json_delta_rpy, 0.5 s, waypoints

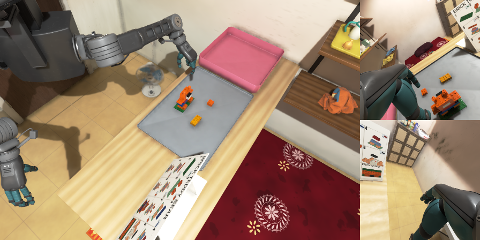R 636 10 1011, 0 0 -100, 100 0 0, 96, tips 15 -12 123, 21 106 124, 4 106 125, -13 107 122. L 173 663 1022, -1 0 -100, -72 -69 0, 40, tips 15 -9 124, 15 -84 126, 7 -44 75, -10 -40 66. Base. Camera 950 423 1781, -53 16 -83, 21 98 5

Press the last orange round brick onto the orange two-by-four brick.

{"right": {"position": {"x": 0.1, "y": 0.2, "z": 0.0}}, "left": {"position": {"x": -12.1, "y": -11.4, "z": 7.7}, "thumb": {"thumb_x": 0.1, "thumb_y": 0.1, "thumb_z": 0.0}, "index": {"index_x": 0.0, "index_y": -0.4, "index_z": 0.0}, "middle": {"middle_x": 0.0, "middle_y": 0.2, "middle_z": -0.5}, "ring": {"ring_x": 0.0, "ring_y": 0.0, "ring_z": -0.4}}}
